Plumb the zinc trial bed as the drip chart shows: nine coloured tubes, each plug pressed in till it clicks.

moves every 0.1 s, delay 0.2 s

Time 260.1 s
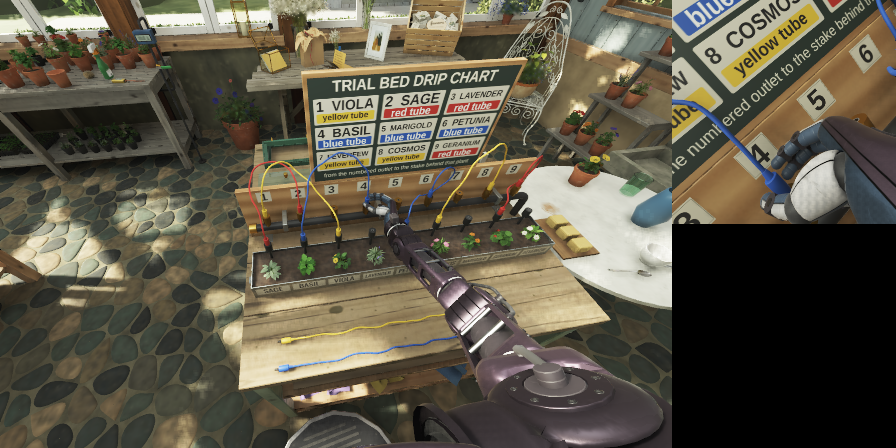C548 R525642396420513559559499581022t513523605i520558605m505557605r492535552l481533547e561612292 E483549

R516489458499498495500l500500501
R514490452499497493500r500500501l500500502
R511493447498495490500
R510496445498494488500r500499501
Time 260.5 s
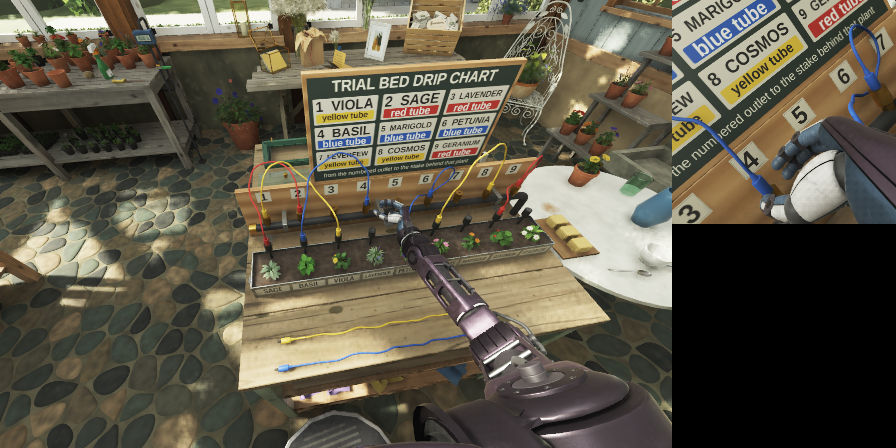C548 R532638384420517558558498581023t513522605i520557605m505557605r492534554l482533548e569617277 E483549

R509501443497493485500
R508504445497493484500e527488455
R506507448497492483500e527484460
R505509454496492483500e524482467
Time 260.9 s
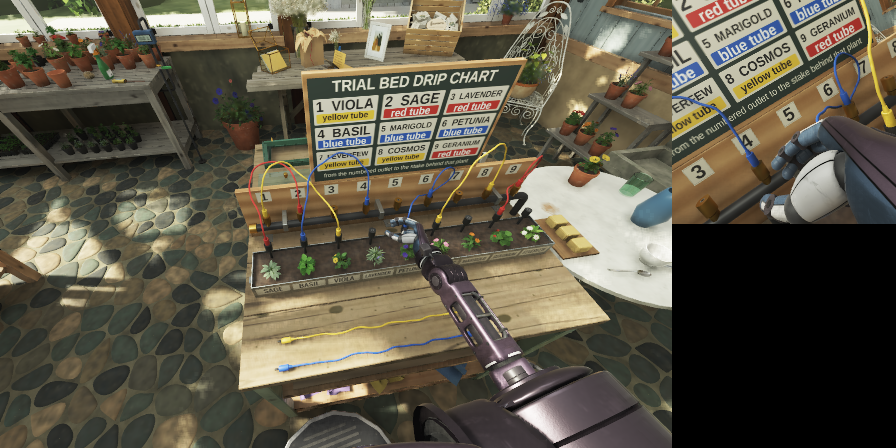C548 R538637362421532551552492585023t513522605i520557605m505557605r492534556l482533550e576619256 E483549

R503510462496493485500
R502509470497494487500
R501507479498495491500
R501505486499497494500
